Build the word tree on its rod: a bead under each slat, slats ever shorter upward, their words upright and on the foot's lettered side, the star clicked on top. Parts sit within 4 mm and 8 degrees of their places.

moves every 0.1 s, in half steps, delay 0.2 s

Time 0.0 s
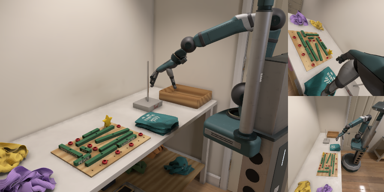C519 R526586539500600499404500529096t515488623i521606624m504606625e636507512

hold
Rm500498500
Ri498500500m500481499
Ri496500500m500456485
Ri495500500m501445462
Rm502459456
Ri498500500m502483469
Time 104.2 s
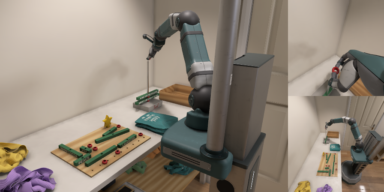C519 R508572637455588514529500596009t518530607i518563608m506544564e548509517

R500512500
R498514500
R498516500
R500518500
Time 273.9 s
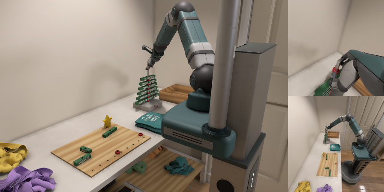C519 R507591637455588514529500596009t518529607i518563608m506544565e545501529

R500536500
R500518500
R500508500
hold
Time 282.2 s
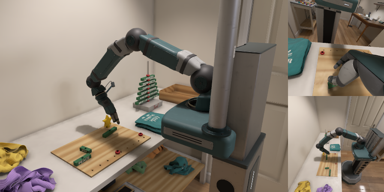C519 R462636538526592529547514413016t515525624i516569625m506544574e492530511

R467522477475460505500
R480514485483474504500
R491506493
R498502498498496502500
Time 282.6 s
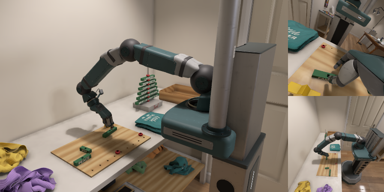C519 R455641532516597517571501430016t515525624i516569625m506544574e488538508

hold
R500500502500500500500
hold
hold
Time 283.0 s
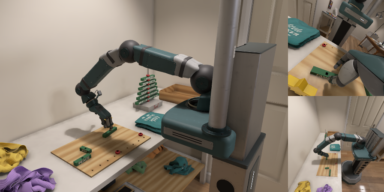C519 R454641532515598516573500431016t515525624i516569625m506544574e487539508

hold
R502508500
R502516502
R500522502
R500520500
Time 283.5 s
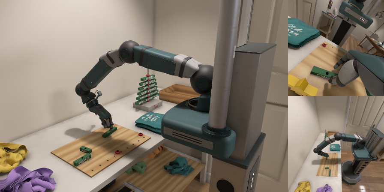C519 R455643532515598516573500431016t515525624i516569625m506544574e487540508

R500520498
R500518500
R500514502
R500510502
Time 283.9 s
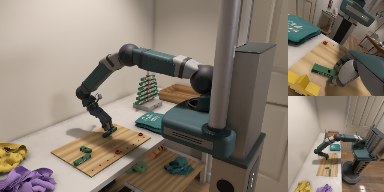C519 R454647532515598516573500431016t515525624i516569625m506544574e487543508

hold
hold
hold
Rt500504500i500496500
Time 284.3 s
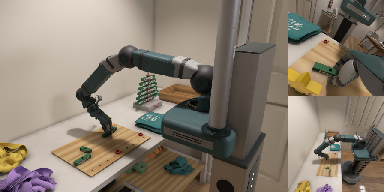C519 R454649532515598516572500431016t515525624i516569625m506544574e486544508

hold
hold
Rt500503500i500496500
Rt500503500i500496500
Rt500503500i500496500
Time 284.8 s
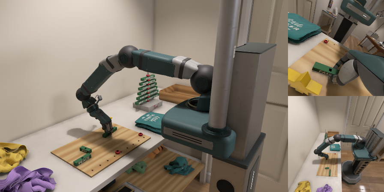C519 R454649532515598516572500431010t515529624i516564625m506544574e486544508

Rt500501500i500499500
Rt500505498i500495498m500500498
Rt500509497i501491497m500500497
Rm500500497
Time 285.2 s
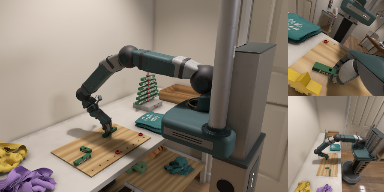C519 R454648532515598516572500431009t515530624i516563626m506544574e486544508

Rt500509498i501491498m500500497
Rm500500497
Rm500500497
Rm500500497
hold
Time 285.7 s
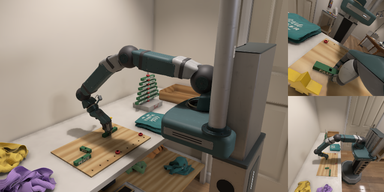C519 R454649532515598516572500431007t515531624i515562625m507544569e486544508

R500494500m500500497
R500480500
R502470500m500500497
R504464501
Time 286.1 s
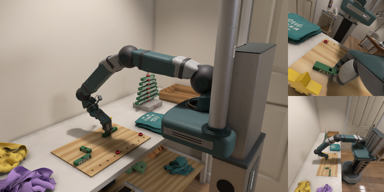C519 R454648532515598516572500431007t515531624i515562625m507544567e487544508

R512460504500502498500
R523450509500506498500m500501498
R536438515500508498500
R546422520500508500500
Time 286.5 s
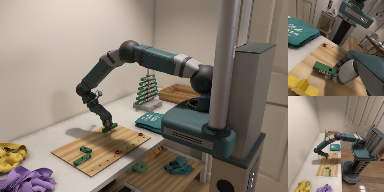C519 R456640533515598516572500430007t515531624i515562625m507544564e489535508

R551412523500510500500
R554408521500512500500
R554408521500512498500
R554406521500512498500
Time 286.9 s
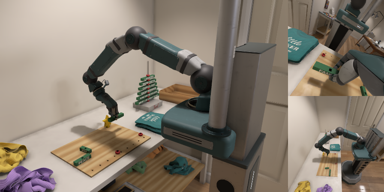C519 R466623537516598515567501425008t515531624i515562625m507545562e498518510

R554406521500514498500
R556408520500514498500
R556408518500514498500
R556408516500512500500
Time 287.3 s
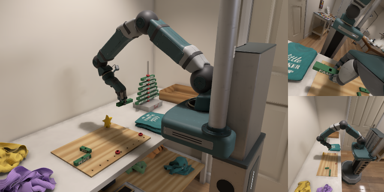C519 R476606541517598514560501420008t515531624i515562625m507545562e507507510

R555408513500512500500
R557408514500514498500
R557410512498514498500
R559410512498514498500
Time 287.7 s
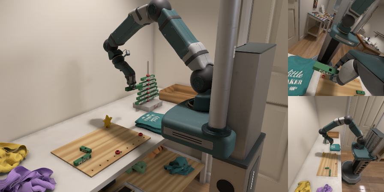C519 R488587545517598513553502415008t515531624i515562625m507545562e520495507

R555414509498514498500
R550424507498514498500
R540442503498510498500
R528460502500508498500
